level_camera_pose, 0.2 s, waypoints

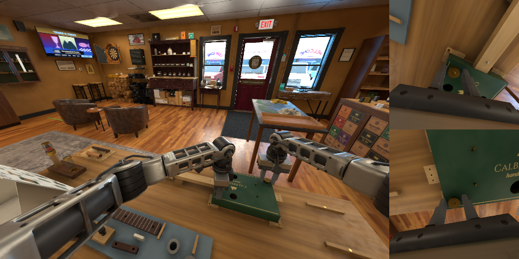R 320 454 414, 0 100 0, -97 0 24, 35. L 96 452 356, 1 100 0, 11 0 99, 35. Base. Camera 516, 0 44 90, 100 0 0
R580614354500600500403500524035 L524613339501600500511500599035 B500500500

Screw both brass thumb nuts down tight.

R580614354500600500403500523035 L524613339501600500510500600035
